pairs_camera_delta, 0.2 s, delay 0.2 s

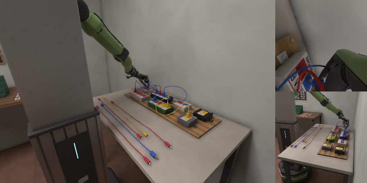R 89 -54 1193, 47 86 -20, 77 -29 57, 0, tips 15 38 124, 16 62 126, 7 44 64, -10 38 59. Base. Camera 1258, -2 -93 -36

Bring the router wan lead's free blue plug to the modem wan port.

position x=-1 y=+2 z=+2 rotation rx=-0.2 ry=-1.1 rz=+0.1 thumb thumb_x=+5 thumb_y=+32 thumb_z=-17 index index_x=+7 index_y=-38 index_z=-20 middle middle_x=+0 middle_y=+0 middle_z=+0 ring ring_x=+0 ring_y=+0 ring_z=+0 | base forward=+0 left=+0 turn_left=+0.0
